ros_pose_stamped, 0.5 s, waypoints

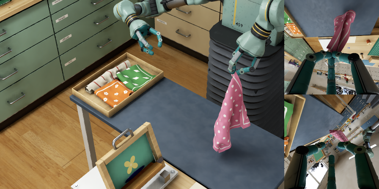R 428 -258 180, 21 91 -35, -15 38 91, 39, tips 0 -27 147, 24 14 147, -24 14 147. L 547 214 366, 37 -27 -89, -28 88 -38, 0, tips 0 9 144, 6 -4 142, -5 -4 142. Base. Camera 1591 826 1324, -53 -53 -66, -68 73 -5
right_pose: {position: {x: 0.4281, y: -0.2585, z: 0.1803}, orientation: {x: -0.002, y: 0.821, z: 0.556, w: 0.127}}
right_gripper: {position: 0.0393}
right_thumb: {thumb_x: 0.0000, thumb_y: -0.0274, thumb_z: 0.1470}
right_index: {index_x: 0.0241, index_y: 0.0136, index_z: 0.1466}
right_middle: {middle_x: -0.0241, middle_y: 0.0138, middle_z: 0.1465}
left_pose: {position: {x: 0.5471, y: 0.2144, z: 0.3664}, orientation: {x: -0.175, y: 0.956, z: -0.169, w: 0.162}}
left_gripper: {position: 0.0000}
left_thumb: {thumb_x: 0.0000, thumb_y: 0.0089, thumb_z: 0.1440}
left_index: {index_x: 0.0058, index_y: -0.0036, index_z: 0.1421}
left_middle: {middle_x: -0.0051, middle_y: -0.0039, middle_z: 0.1424}
base: {forward: 0.0000, left: 0.0000, turn_left: 0.000}

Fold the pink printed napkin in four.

right_pose: {position: {x: 0.4281, y: -0.2586, z: 0.1799}, orientation: {x: -0.002, y: 0.821, z: 0.556, w: 0.127}}
right_gripper: {position: 0.0391}
right_thumb: {thumb_x: 0.0000, thumb_y: -0.0275, thumb_z: 0.1470}
right_index: {index_x: 0.0247, index_y: 0.0136, index_z: 0.1466}
right_middle: {middle_x: -0.0240, middle_y: 0.0136, middle_z: 0.1465}
left_pose: {position: {x: 0.5247, y: 0.1530, z: 0.3855}, orientation: {x: -0.111, y: 0.968, z: -0.165, w: 0.156}}
left_thumb: {thumb_x: 0.0000, thumb_y: -0.0021, thumb_z: 0.1379}
left_index: {index_x: -0.0052, index_y: 0.0031, index_z: 0.1347}
left_middle: {middle_x: 0.0068, middle_y: 0.0038, middle_z: 0.1343}
base: {forward: 0.0000, left: 0.0001, turn_left: 0.000}
